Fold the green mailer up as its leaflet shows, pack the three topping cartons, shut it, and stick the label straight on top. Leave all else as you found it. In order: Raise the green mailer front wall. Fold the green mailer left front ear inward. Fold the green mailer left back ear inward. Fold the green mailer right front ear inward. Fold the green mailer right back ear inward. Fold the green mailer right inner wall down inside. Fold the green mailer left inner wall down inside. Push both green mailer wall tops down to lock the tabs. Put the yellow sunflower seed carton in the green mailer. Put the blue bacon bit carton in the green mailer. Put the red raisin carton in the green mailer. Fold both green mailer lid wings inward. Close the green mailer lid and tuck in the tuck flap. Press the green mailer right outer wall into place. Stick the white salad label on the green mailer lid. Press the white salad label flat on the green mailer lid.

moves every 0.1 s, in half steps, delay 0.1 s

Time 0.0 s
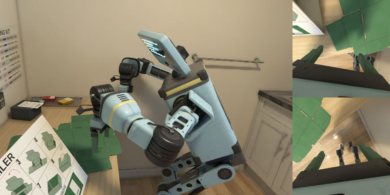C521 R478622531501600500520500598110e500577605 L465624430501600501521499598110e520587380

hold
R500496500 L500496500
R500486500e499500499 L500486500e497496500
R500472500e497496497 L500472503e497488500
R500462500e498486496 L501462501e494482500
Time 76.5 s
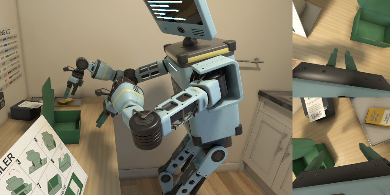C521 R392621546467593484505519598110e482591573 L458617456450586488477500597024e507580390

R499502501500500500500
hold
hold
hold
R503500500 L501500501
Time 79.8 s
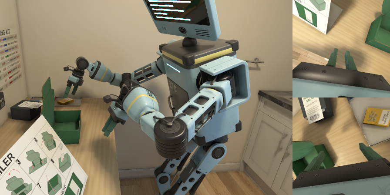C521 R392621546467593483505519598110e476600579 L467617437454586479459501591024e527580381

R517502550501508499500 B501499521
R516498552500508500500 B502499521
R517500553500508500500 B502499522
R517502553500510500500 B501499522
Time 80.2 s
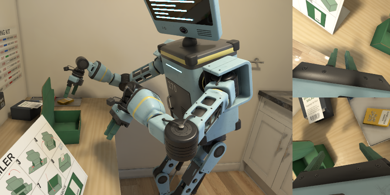C521 R392620546467593483505519598110e474603581 L471617431455586476454501589024e535580379

R516502554500510500500 B501499523
R517500556500508500500 B501499523
R517500556500508500500 B501499524
R516500557501510499500 B502499524
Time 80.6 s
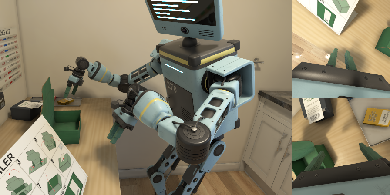C521 R392621545466593483505519598110e473605582 L476617424457586473447501585024e544580377

R517500556501510499500 B502498524
R519502557500510500500 B501498524
R519502560500510500500 B501499524
R519500560500510500500 B501499524
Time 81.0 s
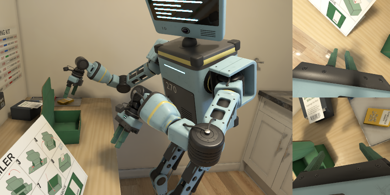C521 R392621545467593484505519598110e471607584 L481617418460586470441501581024e552580375

R519500557499510499500 B502499525
R518502558499510499500 B502499525
R515500559500510500500 B501499524
R518500558501510499500 B501499524
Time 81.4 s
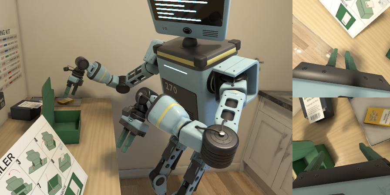C521 R392621545467593483505520598110e470608584 L487617411462586467435501576024e562580375

R520500558501508499500 B501499524
R519500557500508500500 B502499524
R517500556500510500500 B502498524
R516500554500510500500 B501498524
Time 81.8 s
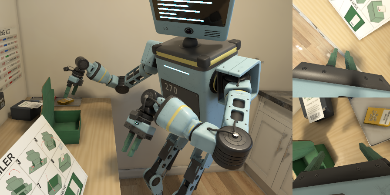C521 R392621545467593483505520598110e469609585 L494617406464586464430501571024e571580375

R515502556500510500500 B501499523
R516500554500508500500 B501499522
R517500553501508499500 B501499522
R516502552501508499500 B501499522
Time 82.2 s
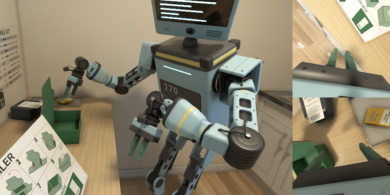C521 R392620545467593483504520598110e468610584 L501617401467586462425501566024e579580375

R514502550500508500500 B502499521
R516500549500508500500 B502499521
R515500546500508500500 B501499520
R514500545500508500500 B501499519
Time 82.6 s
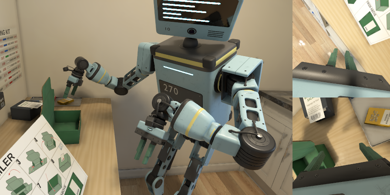C521 R391621544467593483504520598110e468611582 L507617397470586459421501561024e587580376

R514500545500508500500 B501499518
R512500543500508500500 B501499518
R512502540501508499500 B501499517
R511500539503506500500 B501499516
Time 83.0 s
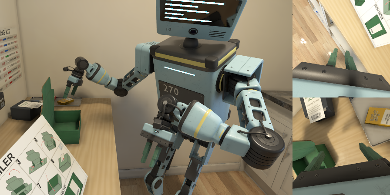C521 R392621544467593483505520598110e468612580 L513617393472586458417501556024e593580378

R511500536501506501500 B501499515
R510500533500506500500 B501500515
R509500532500506500500 B501500514
R509500529500504500500 B500499512
